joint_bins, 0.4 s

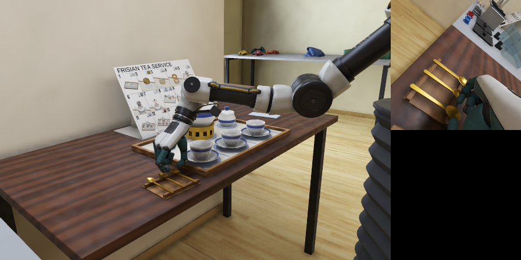R joints 43 10 58 37 -76 -53, 621 -239 20, 0 0 -100, 68 73 0, 15, tips 17 26 106, 17 68 108, 7 43 75, -10 40 67, -22 39 60. Torso joints 330. Base. Camera 518 592 396, 4 -95 -30, -100 -4 -2

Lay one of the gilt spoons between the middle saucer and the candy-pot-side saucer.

128 128 125 128 130 126 39 128 128 128 128 128 128 128 128 128 128 128 127 128 128 127 128 128 128 128
